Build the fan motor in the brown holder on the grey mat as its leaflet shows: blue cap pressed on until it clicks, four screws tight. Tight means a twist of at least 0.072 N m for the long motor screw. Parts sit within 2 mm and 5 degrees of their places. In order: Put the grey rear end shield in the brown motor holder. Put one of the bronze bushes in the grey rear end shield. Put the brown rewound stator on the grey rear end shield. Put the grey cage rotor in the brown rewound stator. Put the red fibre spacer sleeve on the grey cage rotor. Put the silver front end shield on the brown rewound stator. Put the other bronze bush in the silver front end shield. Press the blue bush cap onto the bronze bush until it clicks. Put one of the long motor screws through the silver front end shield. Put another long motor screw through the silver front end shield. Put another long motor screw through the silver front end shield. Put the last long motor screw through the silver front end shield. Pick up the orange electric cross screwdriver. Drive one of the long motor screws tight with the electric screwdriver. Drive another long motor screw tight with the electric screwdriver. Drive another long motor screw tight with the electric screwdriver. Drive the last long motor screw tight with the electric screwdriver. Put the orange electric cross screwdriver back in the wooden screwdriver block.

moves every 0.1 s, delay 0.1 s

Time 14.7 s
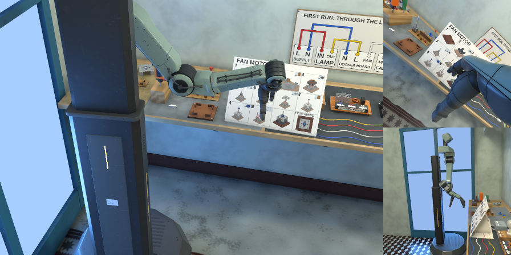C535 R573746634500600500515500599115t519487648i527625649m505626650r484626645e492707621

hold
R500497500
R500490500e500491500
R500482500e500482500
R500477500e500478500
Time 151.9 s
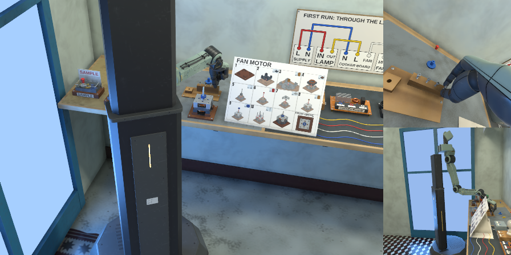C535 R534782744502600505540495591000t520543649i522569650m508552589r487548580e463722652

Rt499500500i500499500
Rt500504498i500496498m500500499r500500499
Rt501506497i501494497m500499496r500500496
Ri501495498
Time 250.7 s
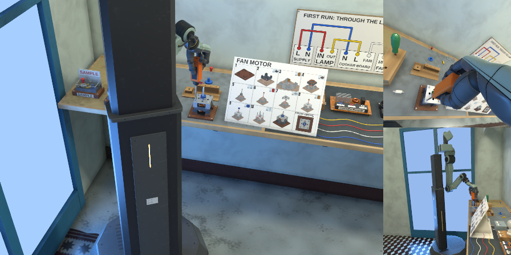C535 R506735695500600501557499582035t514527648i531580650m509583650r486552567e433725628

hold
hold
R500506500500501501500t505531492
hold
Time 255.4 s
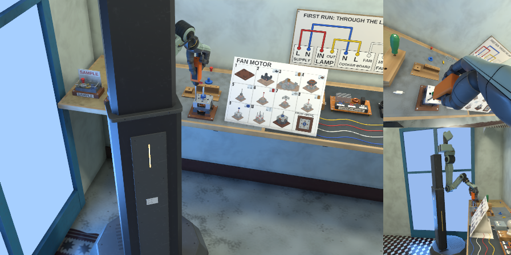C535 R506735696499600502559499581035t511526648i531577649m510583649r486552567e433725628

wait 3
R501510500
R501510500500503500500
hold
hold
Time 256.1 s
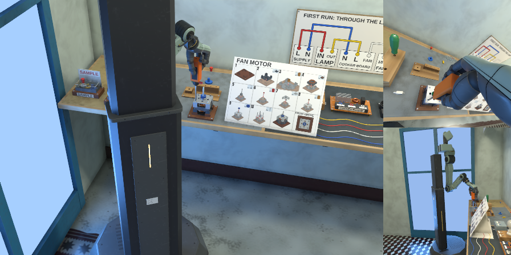C535 R506735696499600502559500580035t511526648i531577649m510583649r486552567e433725628

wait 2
R501503499500496499500
R501496499500490499500
R501495500500488499500
R500495500500488500500t508532492i498486496
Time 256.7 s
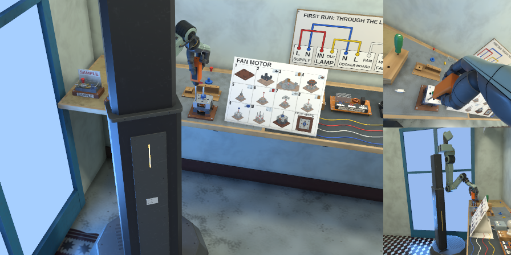C535 R506735695499600501552500585035t513526648i531579650m509583650r486552567e435725629

R499495499500488500500
R499498499500489500500t503531491i498484495
R500499500500491500500
R500499500500492500500
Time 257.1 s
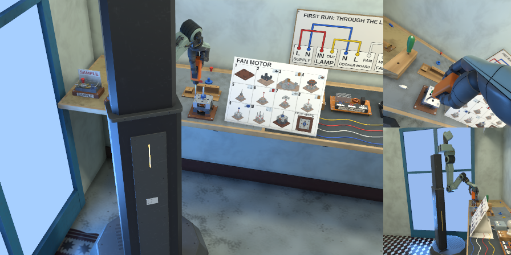C535 R506733695499600501536500593036t516527648i531580650m509583650r486552567e438725632

R500499500500492500500
R500499500500493500500t503531491
R500499500500493500500
R500499500500494501500
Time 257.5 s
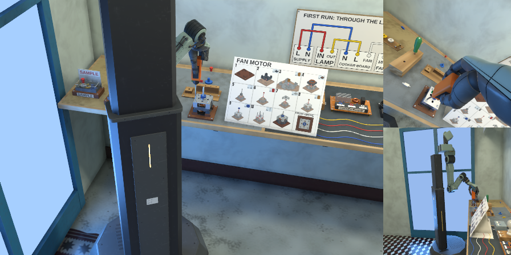C535 R506733695499600501524499597035t515527648i531580650m509583650r486552567e441726633

R500499500500495501500t502531491
R500499500500496500500
R500499499500498500500
R499498499500499500500
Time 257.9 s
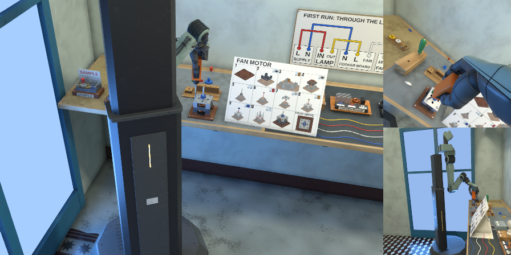C535 R506733695499600501516500599035t513527648i531580650m509583650r486552567e443726634

hold
R500499500
hold
Rt502530491
R501497500500501500500
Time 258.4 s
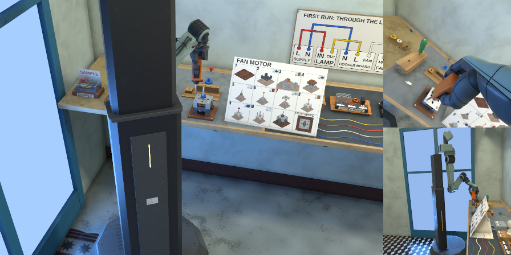C535 R506733695499600501515500599035t513527648i531580650m509583650r486552567e444726634

R502492499500503500500
R504490499500506500500
R507491498500509500500
R510493497500512500500
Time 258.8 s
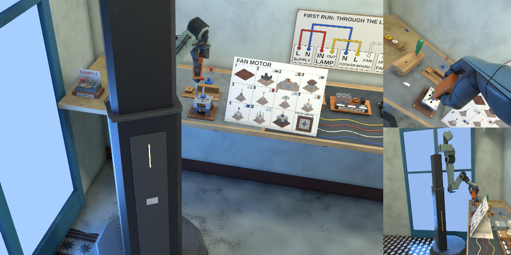C535 R508730695499600501522499598035t512527648i531579650m509583650r486552567e445726635

R512494497500515500500
R513496497500516499500
R513497497500516499500
R512499497500516500500
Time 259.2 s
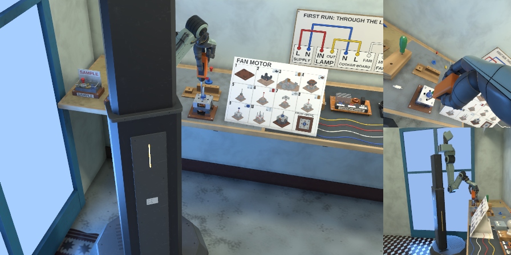C535 R513728694499600501543499590035t512527648i531579650m509583650r486552567e445726635

R512500497500516500500t502531491i498486496
R512501497500514499500
R510502497499512499500
R508504498499510500500
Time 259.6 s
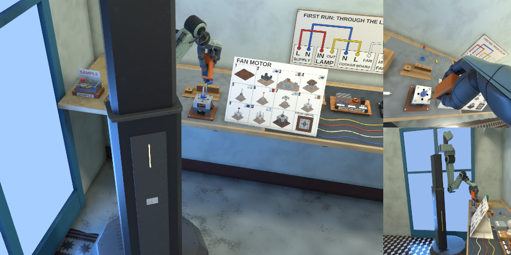C535 R519729692499600501563499578035t511527648i531579650m509583650r486552567e444726635

R505506499500507500500
R503506499500504499500
hold
hold
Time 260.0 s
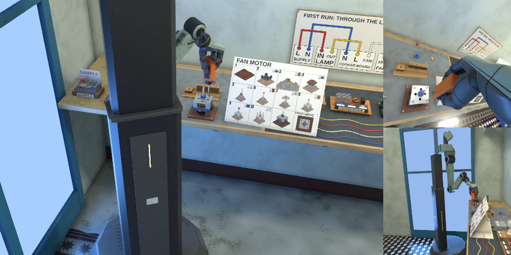C535 R521732692499600501570500571035t511527648i531579650m509583650r486552567e443726634

R500498500500500500500
R500499500
R500500500501500500500
R500500500501500501500
R500501500501500502500
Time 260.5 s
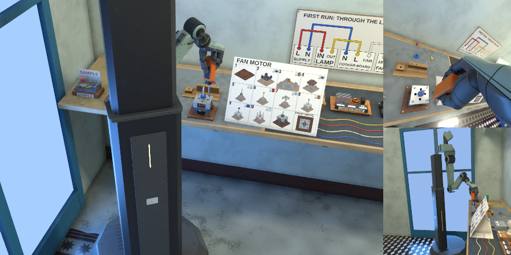C535 R521732692499600502570499571035t511527648i531579650m509583650r486552567e442726634

R500502500
R500502500
R500503500t502530492
R499504500500501500500
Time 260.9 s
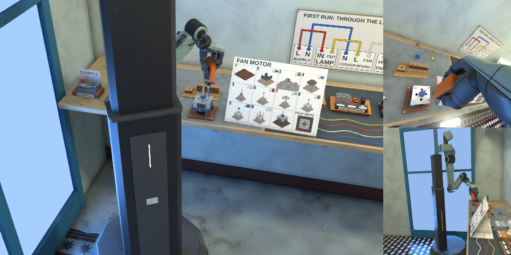C535 R521733692497600502570500571035t511527648i531579650m509583650r486552567e442726634

R499505500
R500506500
R500508500500500500500
R500508500
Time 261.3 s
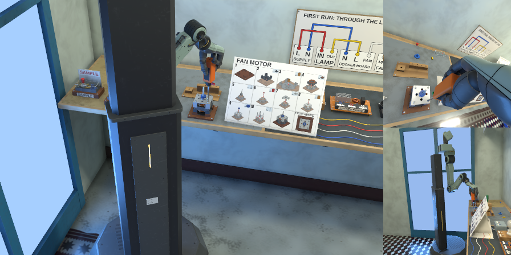C535 R521734692498600503571500571035t510527648i531578650m509583650r486552567e441725633

R500508500
R500509500t511532492
hold
R500509500500501500500
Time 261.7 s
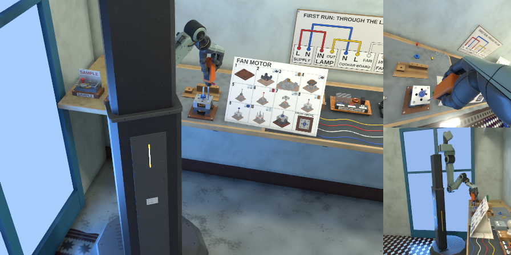C535 R521734692498600503571499571035t511527648i531578650m509583650r486552567e441725633

hold
hold
hold
hold
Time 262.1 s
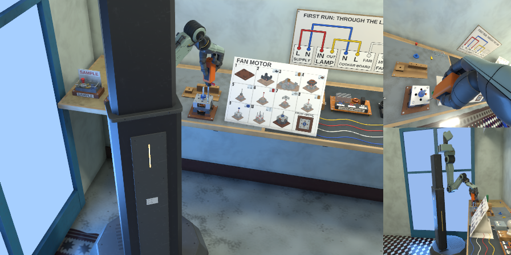C535 R521734692499600503571499570035t514526648i531579650m509583650r486552567e441726633

R499508500
hold
R499508500500501501500
hold
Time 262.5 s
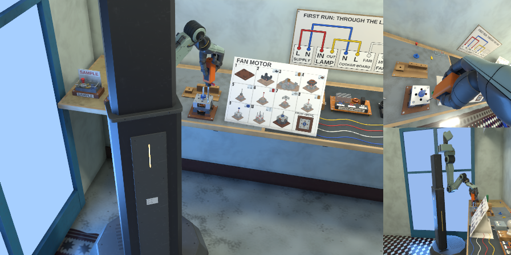C535 R521734692499600503571499570035t514526648i531579650m509583650r486552567e441726633

hold
hold
hold
R499508500
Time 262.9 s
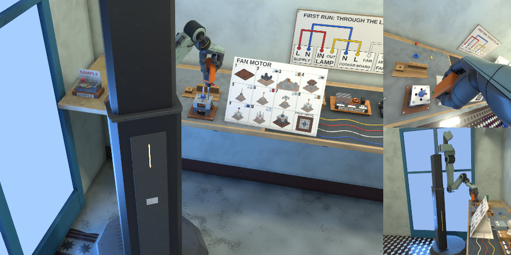C535 R521734692498600503572499570035t514526648i531579650m509583650r486552567e441726633

hold
hold
hold
R499507501500501500500
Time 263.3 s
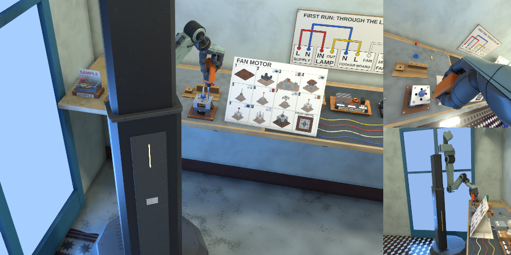C535 R521735692498600503572499570035t514526648i531579650m509583650r486552567e441726633

hold
R499507500
hold
hold
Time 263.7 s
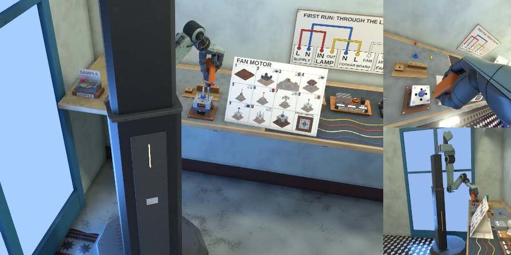C535 R521735692499600502572499569035t515526648i531579650m509583650r486552567e440725633

R500507500
R500507500500501501500
hold
R499507500500502500500
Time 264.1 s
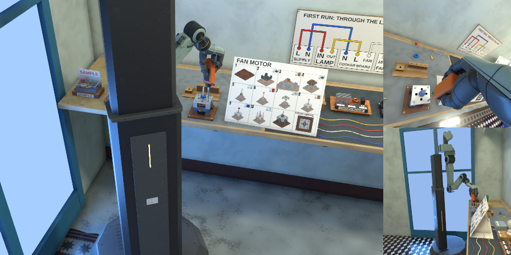C535 R521735692498600503572500570035t511527648i532578650m510583650r486553567e440725633

Rt513533491i497489496
hold
R500508500
hold
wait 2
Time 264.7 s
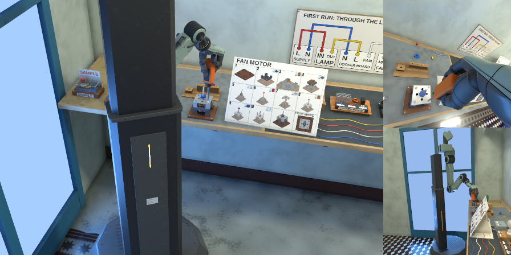C535 R520735692498600503571500570035t510526648i531578649m510583650r486553567e441725633

R500508500500503500500t514533492m497484495
hold
Rt515533491
hold
R501508499499504499500
hold
R500509499500503500500
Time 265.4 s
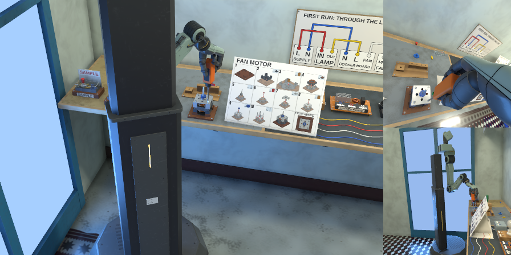C535 R520735692498600503572500569035t511526648i531578649m509583650r486553567e440726633

Rt516533491
Rt511533492i498488497
hold
R501509500500504500500
hold
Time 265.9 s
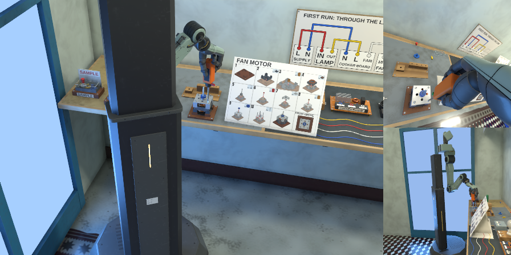C535 R520735692498600503572499570035t510526648i531578650m509583650r486553567e440725633

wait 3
R500510499
hold
R501510499499503500500
hold
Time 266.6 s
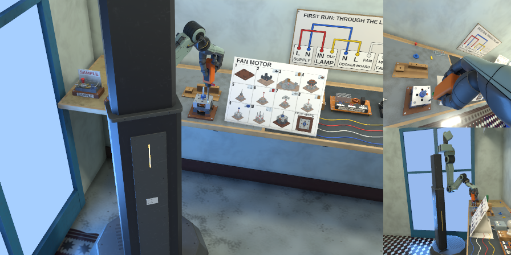C535 R520735692498600504573499569035t510526648i531577650m509583650r486553567e440725633

hold
R500502499499496499500
R500496499499490499500
R500495500500488499500
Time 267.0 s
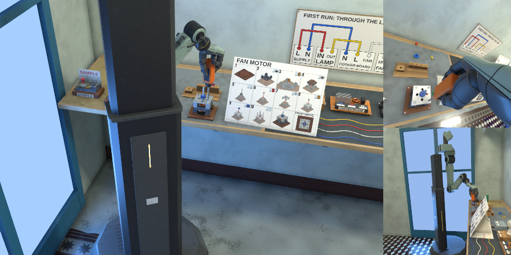C535 R520735692498600503570500571035t511526648i531578650m509583650r486552567e441726633

R500495500500488500500
R499495499500489500500t506532491i498485495
R499497499500489500500
R500499500500490500500t503532491i498484495
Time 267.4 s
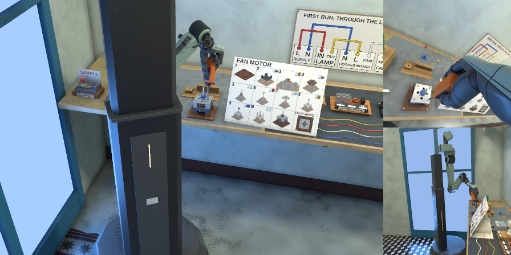C535 R520733692498600502556500583036t516527649i530580650m508583650r486552567e445726635

R501499500500492500500
R500499500500493500500
R499499499500493500500t503531491m500485494
R499499499500493500500
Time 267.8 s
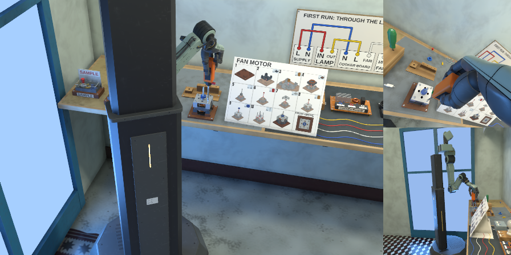C535 R521733692498600502544499590036t514527649i530580650m508583650r486552567e447725636

R500499500500494500500t502531491
R500499500500495501500
R500498500500495501500
hold
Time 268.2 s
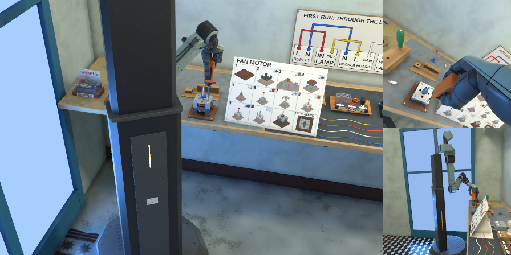C535 R520733692497600502535500594035t512527648i530580650m509583650r486552567e450725637

hold
hold
R500493504500502500500t503531491i499485495
R502488508500505500500
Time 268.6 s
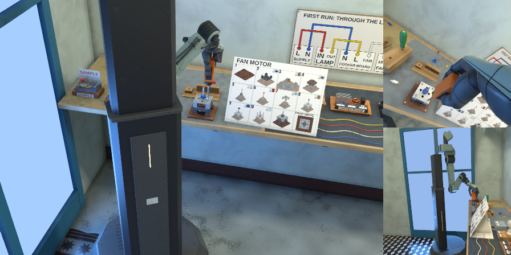C535 R520733692497600501533500594035t512527648i530580650m509583650r486552567e451725637

R504488515500508500500
R505491521500511500500
R506496523500513499500
R506500522500512499500
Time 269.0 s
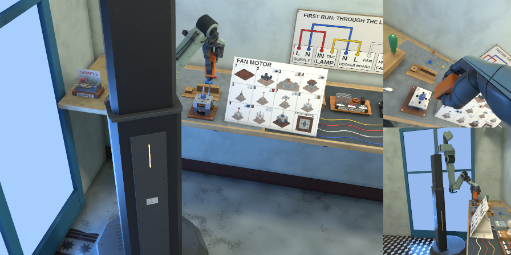C535 R522729698497600502544500590035t511527648i531579650m509583650r486552567e454725639

R504505517501509500500
R503508510501506500500
R501506504
hold
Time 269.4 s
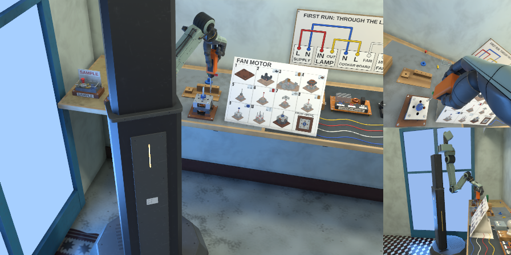C535 R524731706497600502556500583035t511527648i531579650m509583650r486552567e454725641

hold
hold
R500501499t503531491i498487496
R500502499
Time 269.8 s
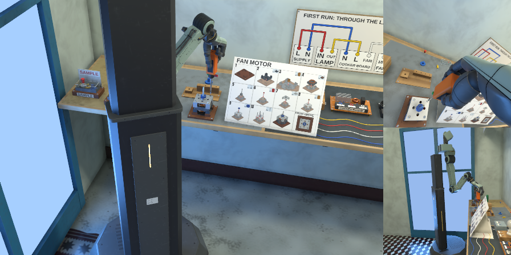C535 R524731706497600502557500582035t511527648i531579650m509583650r486552567e454725640

R500502500
R500502500500501500500
R499502500
R499501500
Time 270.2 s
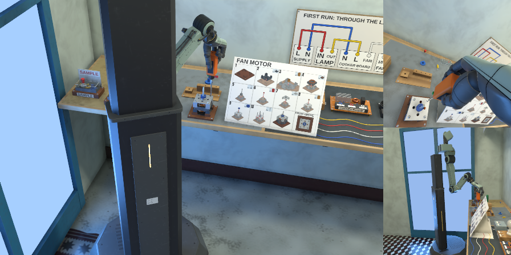C535 R524733706497600502557500582035t511527648i531579650m509583650r486552567e453725640

R500501500
R500501499
R500501499
R500501500
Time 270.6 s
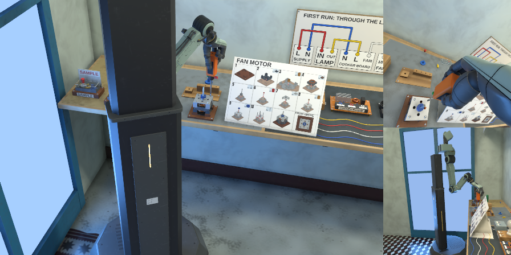C535 R524733706497600502557500582035t511527648i531579650m509583650r486552567e452725640

R500503500
R500506500
hold
R500507500
hold
